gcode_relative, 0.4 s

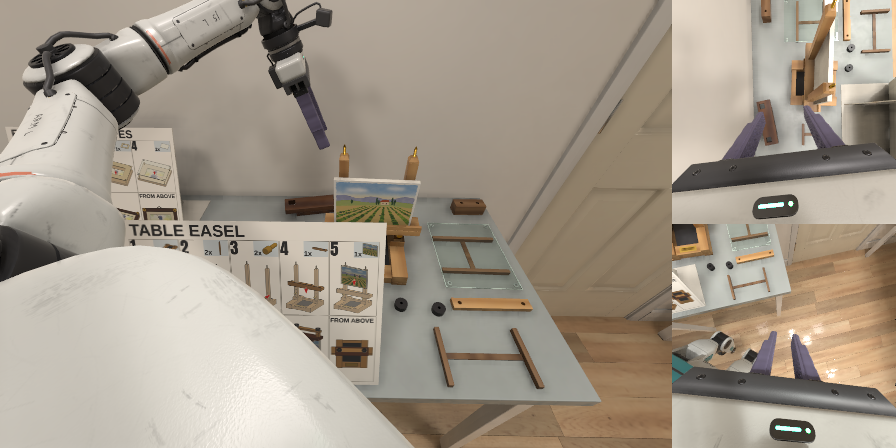R 347 -236 324, 32 14 -94, 39 -92 0, 28. L 514 502 285, 26 -22 -94, -63 -78 0, 72. Base. Head 46 43. Camera 128 60 557, 51 52 -68, 72 -70 0

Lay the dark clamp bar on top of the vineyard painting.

T2 G91 G1 X4.2 Y43.8 Z-82.4 A-3.2 B-3.8 C1.9 S72.3
